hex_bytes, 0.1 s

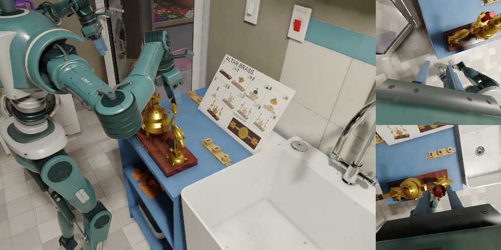R -37 485 818, 22 97 14, 54 0 -84, 40. L -352 466 1174, 30 95 1, 3 0 -100, 41. Base. Camera 786, 1 59 81, 100 -2 0

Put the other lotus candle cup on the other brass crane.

81980A797800800800A1F800800800800800800A1A800800800
